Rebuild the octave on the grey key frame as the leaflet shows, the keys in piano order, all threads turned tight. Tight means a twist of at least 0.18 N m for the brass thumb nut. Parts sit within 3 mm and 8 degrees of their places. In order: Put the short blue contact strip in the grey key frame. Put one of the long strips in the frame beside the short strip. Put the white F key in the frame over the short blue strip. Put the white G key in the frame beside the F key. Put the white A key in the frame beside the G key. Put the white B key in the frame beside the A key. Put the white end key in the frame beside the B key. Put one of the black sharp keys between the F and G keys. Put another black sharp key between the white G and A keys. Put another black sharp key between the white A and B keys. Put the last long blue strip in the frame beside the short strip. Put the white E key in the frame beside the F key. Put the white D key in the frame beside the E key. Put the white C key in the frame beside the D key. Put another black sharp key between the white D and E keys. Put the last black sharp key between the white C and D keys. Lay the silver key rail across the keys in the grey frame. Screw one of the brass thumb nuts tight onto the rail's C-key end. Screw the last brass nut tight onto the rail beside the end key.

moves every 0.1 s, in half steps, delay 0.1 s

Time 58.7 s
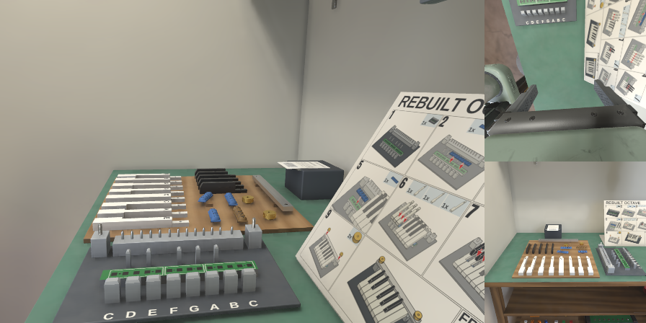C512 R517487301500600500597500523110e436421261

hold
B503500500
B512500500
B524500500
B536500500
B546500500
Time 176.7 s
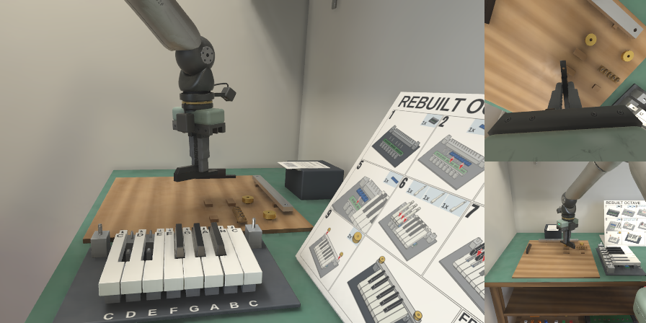C512 R481544425504600506584500445010e429432364

R482500382500442500500
R482500382500442500500
R482500382502442501500
R482500382502446501500
R483500385502452501500
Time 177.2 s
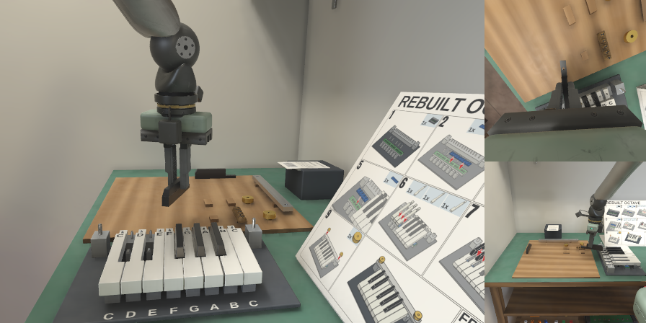C512 R476544392500600509600500497010e424423343

R483502391500464500500
R484508402500478500500
R489522437
R496534472
R500526494
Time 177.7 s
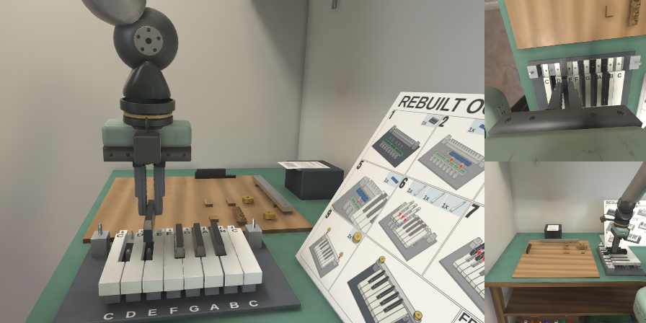C512 R472548368498599510598500520010e421421336

R501508498
hold
hold
hold
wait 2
R500502500501500498500
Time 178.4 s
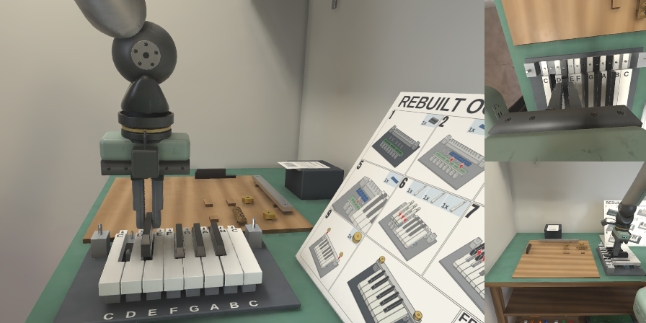C512 R472550368498599510598500520010e422422336

R500504500
R500510500499500497500
R500516500
R500516500
R500514500
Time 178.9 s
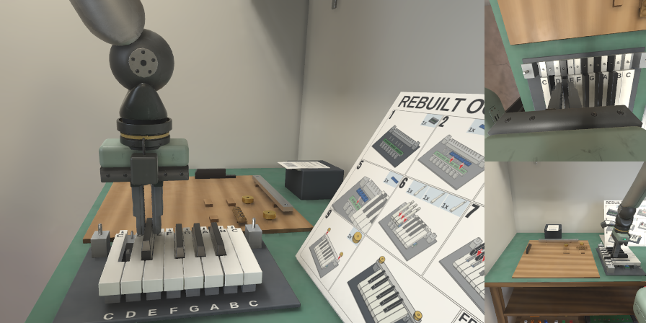C512 R472553368499600510598499520010e423422337

hold
hold
R500500500
hold
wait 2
R500500500500500500510
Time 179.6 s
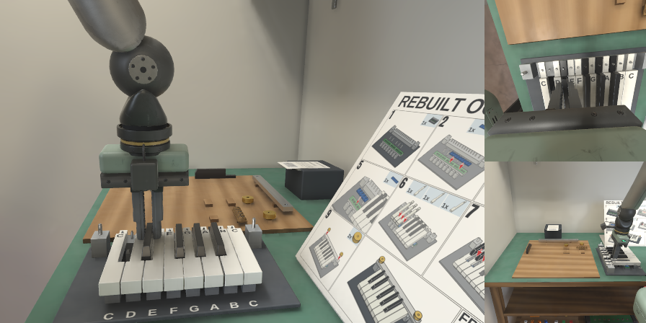C512 R472554368499600510598499520010e424423338

R500500500500500500505
hold
hold
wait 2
R501478503
R502458512
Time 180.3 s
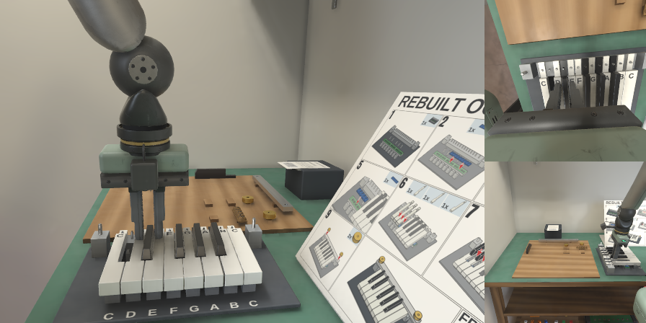C512 R472554368499600510598499520015e424423338

R504468552500506500500
R509490593500514500508
R513500616499526497500
R513498620500538496500
R512500622502548494500e518520560
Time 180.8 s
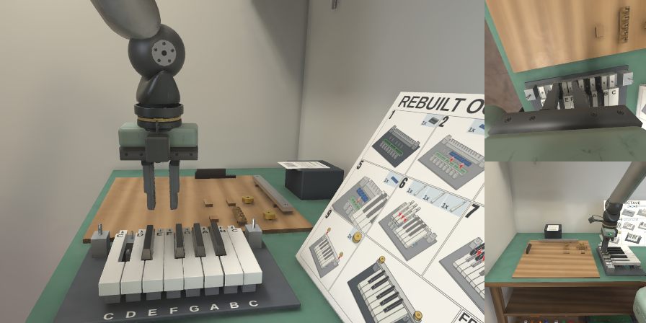C512 R474548389502600509600497505023e424424347

R515502621502554494500
R515500621504556495500
R512500622505556493500
R513500620506556492500
R515500621508556492500
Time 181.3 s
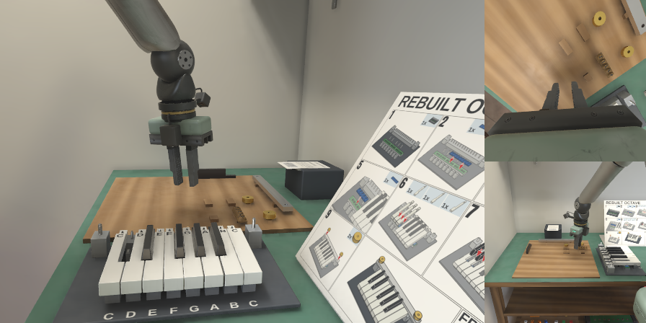C512 R478548422512599508589493455023e425433368

R515500621509556493500
R513498620509554493500
R515498621511554494500
R515500621512554492500
R515500621512550492500
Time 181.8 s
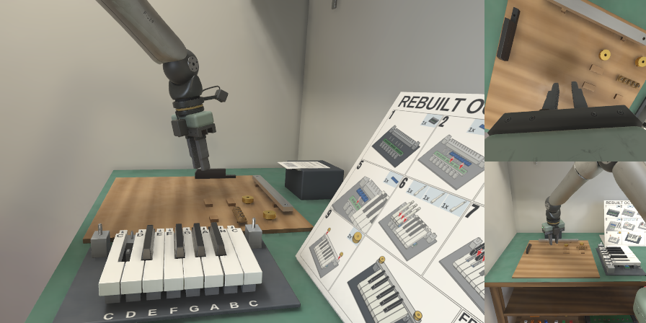C512 R481548453521598507558493419023e422444387

R513500620511546494500
R515502615510534496500
R513506609508522497500
R510520576505512498500
R506538537
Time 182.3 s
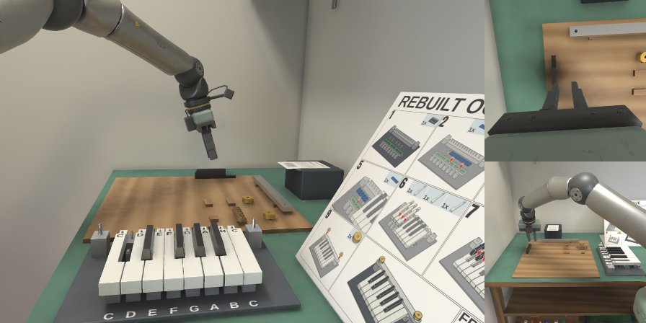C512 R485549488528596506523499403023e424475409

R504528512
hold
R500500500
hold
hold
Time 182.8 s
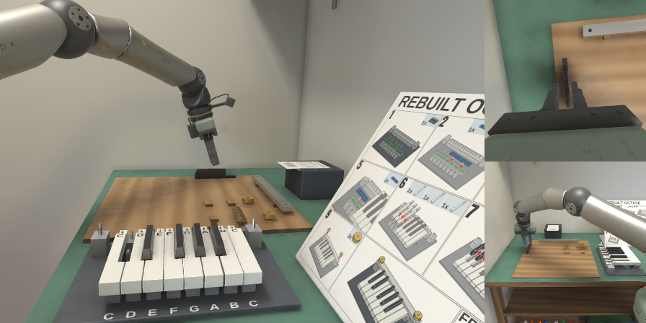C512 R485553491529596507522500403023e424478410

hold
R501512498
R501526498
R501530498
R501526498
hold
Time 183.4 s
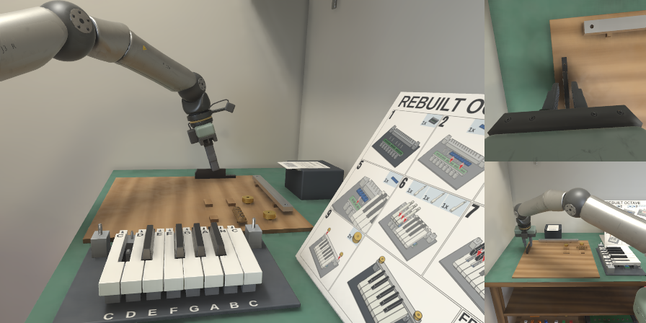C512 R485558490529596507522500403023e424480410

R500504500
hold
R500500500500502500476
hold
hold
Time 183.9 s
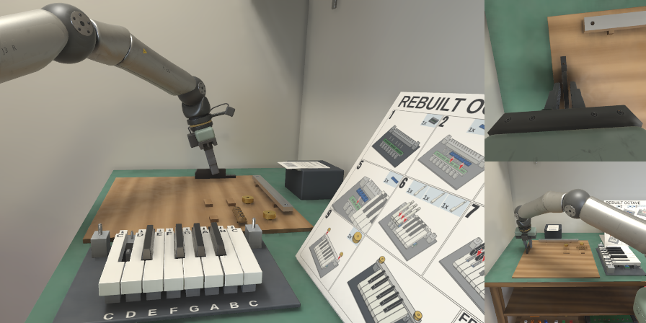C512 R485560490529596506522500402010e424480411

hold
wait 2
R500470500
R499438493500498500500
R494426463500496500500
R490434431497492501500
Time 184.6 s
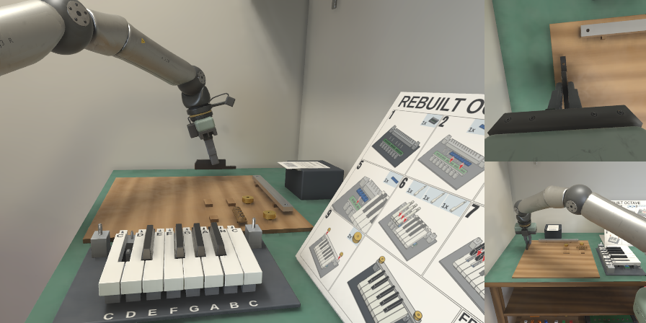C512 R485549487529596507523500403010e423471407

R486458403497484503500
R484486387496472505500
R482498382495460507500
R482500382493454506500
R482502382493450506500
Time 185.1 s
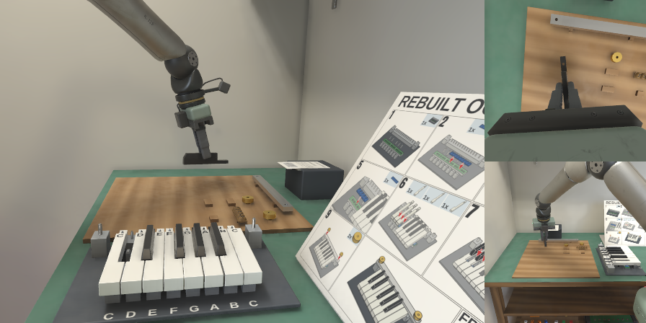C512 R481543460523597511547499412010e419448391

R479502383495448507500
R482500382498448506500
R481500384498448506500
R481500384500448504500
R481500384501448503500
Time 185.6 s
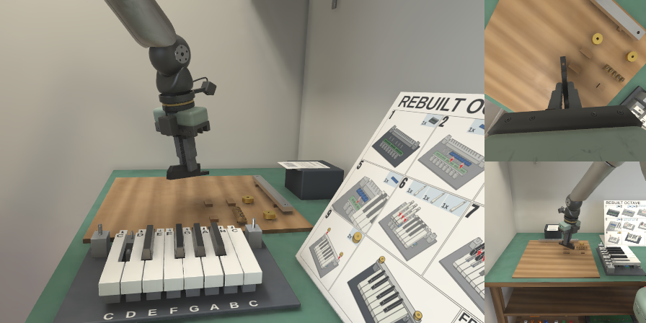C512 R475544424511598519586500450010e424428360

R482500382501448503500
R481500384504448502500
R481500384506448500500
R481500384506448500500
R483500385504452500500
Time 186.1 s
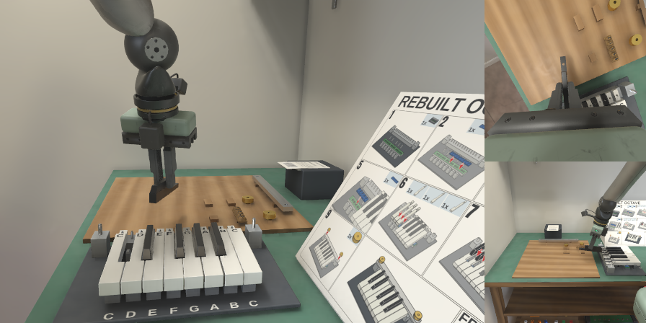C512 R470544395501597526600501492010e422422342

R483500385505460498500
R483502389504472500500
R487508401502482501500
R491524438500492500500
R496534472
